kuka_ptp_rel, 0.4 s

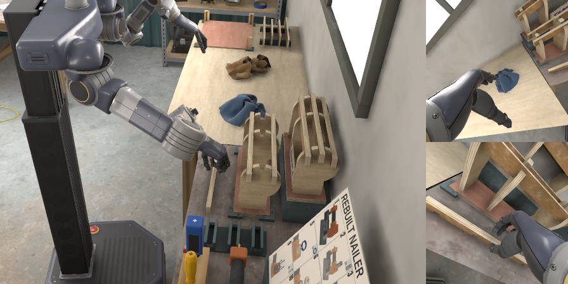R joints 30 72 -121 104 24 -75 110, 444 -99 831, 0 0 -100, 98 -20 0, 25, tips 15 26 125, 23 67 126, 6 66 125, -10 40 65, -22 40 59. L joints -104 -66 130 131 68 -107 34, 372 287 1104, 0 0 -100, -100 0 0, 96, tips 15 12 123, 21 -106 124, 4 -106 125, -13 -107 122, -28 -104 102. Torso joints 613. Base. Camera 290 -1307 1816, 10 81 -58, 99 -10 3

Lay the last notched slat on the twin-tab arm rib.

R: PTP_REL {A1 -0.22, A2 -2.84, A3 -1.80, A4 -3.15, A5 -2.82, A6 1.85, A7 0.66}
R: GRIP(13.7)
R: SET_thumb({thumb_x 0.0, thumb_y 5.9, thumb_z 0.0})
R: SET_index({index_x 1.1, index_y -7.4, index_z 0.0})
R: SET_middle({middle_x 0.0, middle_y -5.1, middle_z 0.0})
